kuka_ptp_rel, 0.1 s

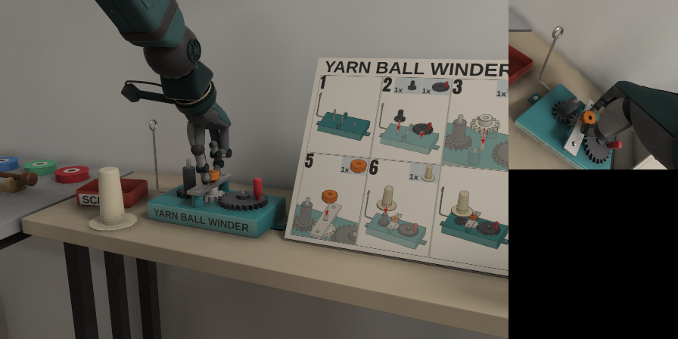R joints 13 31 102 10 0, 652 -127 821, 0 0 -100, 97 -23 0, 13, tips 14 28 125, 15 67 125, 7 45 70. Torso joints 479. Base. Camera -150 -388 1062, 94 22 -27, 22 -97 -2

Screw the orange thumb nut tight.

PTP_REL {A1 0.03, A2 0.06, A3 0.00, A4 -0.05, A5 -0.03}
GRIP(18.3)
SET_thumb({thumb_x -0.1, thumb_y -3.1, thumb_z 0.1})
SET_index({index_x 0.0, index_y 3.1, index_z -0.1})
